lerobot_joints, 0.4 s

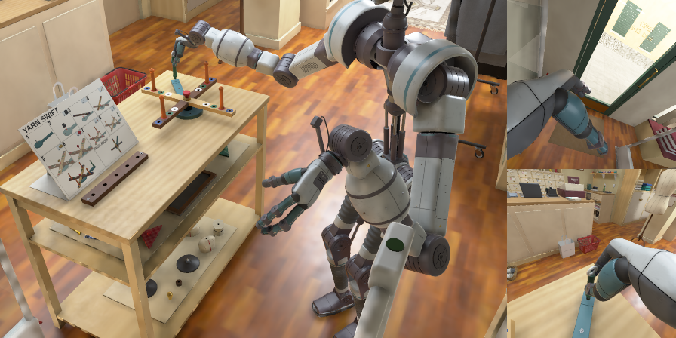R joints 15 48 41 68 10 -64 65, 451 -1047 125, 43 -12 -90, -18 -98 4, 2, tips 21 41 153, 24 71 155, 9 56 79. L joints 27 31 6 136 18 -97 95, 619 341 383, 70 -44 -57, -48 -87 10, 119, tips 21 14 152, 30 -130 154, 6 -130 154. Torso joints 561. Base. Camera 1029 1157 1182, -33 -72 -61, -91 41 1
{"right_j1.pos": 14.5, "right_j2.pos": 47.9, "right_j3.pos": 41.4, "right_j4.pos": 68.5, "right_j5.pos": 10.1, "right_j6.pos": -64.3, "right_j7.pos": 65.0, "right_grip.pos": 2, "right_thumb_x.pos": 20.9, "right_thumb_y.pos": 40.8, "right_thumb_z.pos": 153.2, "right_index_x.pos": 24.2, "right_index_y.pos": 71.4, "right_index_z.pos": 154.7, "right_middle_x.pos": 9.0, "right_middle_y.pos": 55.8, "right_middle_z.pos": 78.7, "left_j1.pos": 27.4, "left_j2.pos": 31.1, "left_j3.pos": 6.4, "left_j4.pos": 136.4, "left_j5.pos": 18.2, "left_j6.pos": -96.8, "left_j7.pos": 95.3, "left_grip.pos": 100, "left_thumb_x.pos": 21.4, "left_thumb_y.pos": 13.6, "left_thumb_z.pos": 151.9, "left_index_x.pos": 29.9, "left_index_y.pos": -129.6, "left_index_z.pos": 153.6, "left_middle_x.pos": 5.8, "left_middle_y.pos": -130.1, "left_middle_z.pos": 154.5, "t1.pos": 561.2, "forward.pos": 0.0, "left.pos": 0.0, "turn_left.pos": 0.0}

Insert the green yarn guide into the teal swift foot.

{"right_j1.pos": 15.5, "right_j2.pos": 48.1, "right_j3.pos": 41.3, "right_j4.pos": 67.3, "right_j5.pos": 10.3, "right_j6.pos": -65.4, "right_j7.pos": 65.4, "right_grip.pos": 0, "right_thumb_x.pos": 23.1, "right_thumb_y.pos": 55.4, "right_thumb_z.pos": 149.2, "right_index_x.pos": 26.1, "right_index_y.pos": 58.3, "right_index_z.pos": 150.0, "right_middle_x.pos": 8.9, "right_middle_y.pos": 55.8, "right_middle_z.pos": 78.6, "left_j1.pos": 27.4, "left_j2.pos": 31.1, "left_j3.pos": 6.4, "left_j4.pos": 136.4, "left_j5.pos": 18.2, "left_j6.pos": -96.8, "left_j7.pos": 95.3, "left_grip.pos": 100, "left_thumb_x.pos": 21.3, "left_thumb_y.pos": 13.5, "left_thumb_z.pos": 151.9, "left_index_x.pos": 29.9, "left_index_y.pos": -129.6, "left_index_z.pos": 153.6, "left_middle_x.pos": 5.8, "left_middle_y.pos": -130.1, "left_middle_z.pos": 154.5, "t1.pos": 561.2, "forward.pos": 0.0, "left.pos": 0.0, "turn_left.pos": 0.0}
